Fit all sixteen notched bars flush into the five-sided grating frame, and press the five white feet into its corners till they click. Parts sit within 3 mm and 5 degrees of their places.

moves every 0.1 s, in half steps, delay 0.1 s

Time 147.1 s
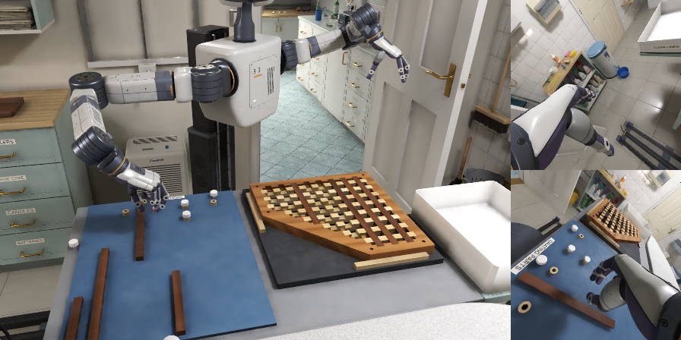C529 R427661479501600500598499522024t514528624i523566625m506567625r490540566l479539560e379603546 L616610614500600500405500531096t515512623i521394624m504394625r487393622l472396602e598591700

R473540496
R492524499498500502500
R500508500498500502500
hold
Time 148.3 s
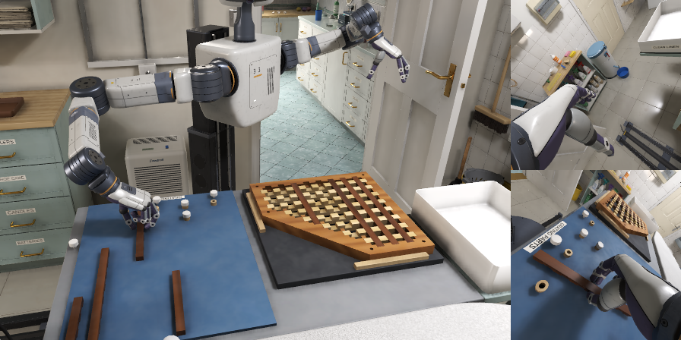C529 R424673479500600500598500522018t515531624i523563625m506564625r490540566l479539560e379607545 L616610614500600500405500531096t515512623i521394624m504394625r487393622l472396602e598591700

Rt500503500i500496500m500496500
Rt500506498i500498499m500498499r500500499l500500499
Rt501514495i499495498m499495497r500500497l500500498
Rt502520493i499492497m499493496l501500497
Rt502518494r500500497
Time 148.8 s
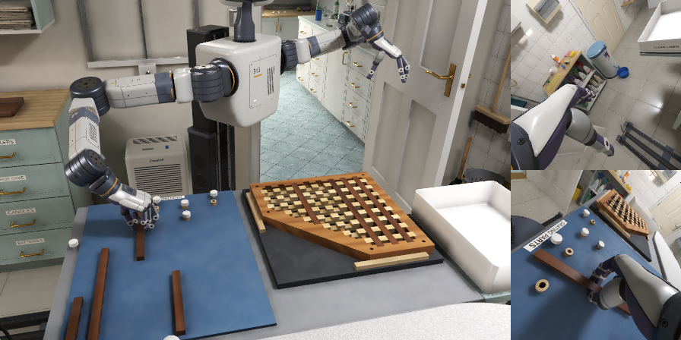C529 R424673479500600500598500522014t515534624i523562625m506563625r490540565l479539558e379607545 L616610614500600500405500531096t515512623i521394624m504394625r487393622l472396602e598591700

R500488500i499490497m500491497r500500497l501500497
R500468500r500500497
R508444501r500500497l500500498
R521422505i498491497r500500497l500500498
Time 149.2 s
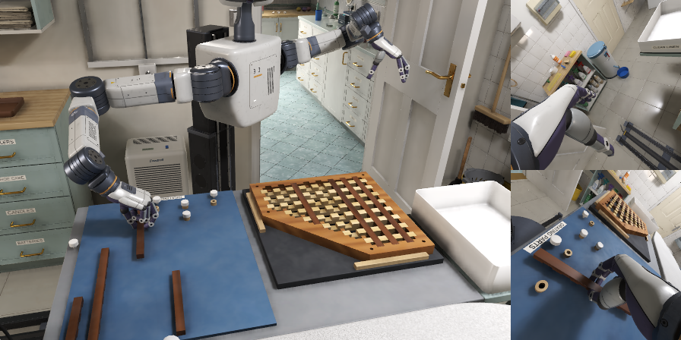C529 R424669479500600500597500522013t515534624i524562625m506562625r490540561l480539555e379605546 L616610614500600500405500531096t515512623i521394624m504394625r487393622l472396602e598591700

R546420509501500496500
R577438512501500494500r500501497l500501498
R601464514501500492500
R614484514501500492500
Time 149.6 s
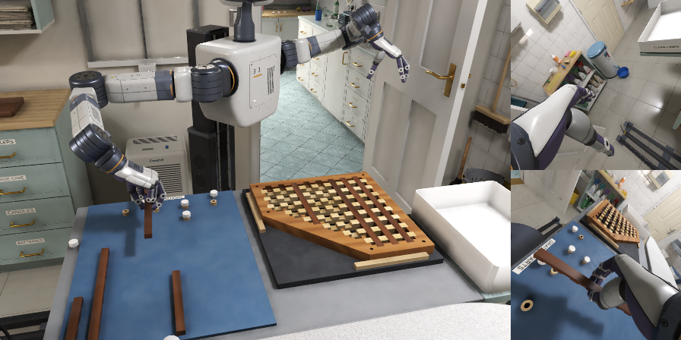C529 R435655481503600500597497522013t515534624i523562625m506562625r491541558l479540553e379601545 L616610614500600500405500531096t515512623i521394624m504394625r487393622l472396602e598591700

R618496516501500492500r499501499l500501499
R616500518501500492500
R616500518500500490500
R616500518500500490500r500501499l500501499
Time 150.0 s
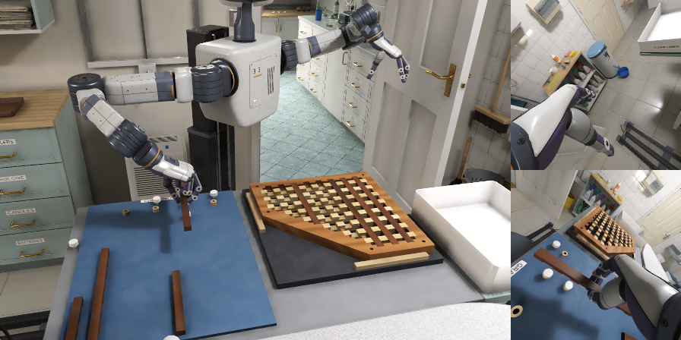C529 R460654485508600501597492522013t515534624i523562625m506562625r490542557l479541552e381602536 L616610614500600500405500531096t515512623i521394624m504394625r487393622l472396602e598591700

R618500516500500490500e524508435
R618500516500500490500
R618500516500500490500
R616500518500500490500
